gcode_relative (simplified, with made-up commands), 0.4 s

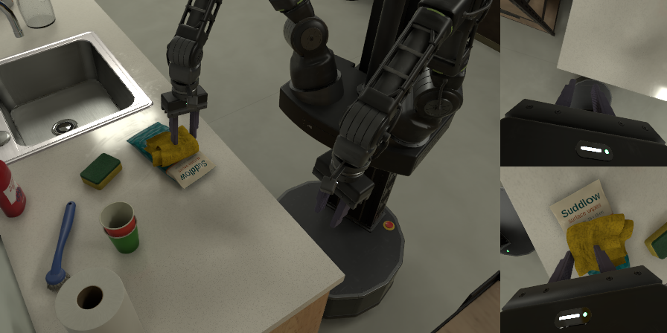R 466 -302 58, 13 -4 -99, 94 -30 14, 45. L 488 176 147, 5 -9 -99, -17 -98 8, 36. Camera 1019 411 917, -51 -43 -74, -65 76 0

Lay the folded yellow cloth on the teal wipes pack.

T1 G91 G1 X-12.1 Y4.0 Z0.0 A-0.4 B-0.2 C-0.1 S59.3
